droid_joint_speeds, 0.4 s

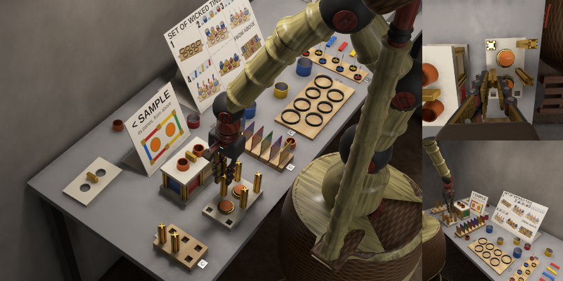R joints -26 -9 41 120 0 28 111, 345 155 102, 0 0 -100, -100 -9 0, 15. Torso joints 258. Base. Camera -300 985 1398, 44 -52 -74, -75 -66 2

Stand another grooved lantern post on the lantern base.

[0.00, 0.03, 0.02, -0.01, 0.00, -0.04, 0.00, 0.95, 0.000, 0.000, 0.000, 0.000]
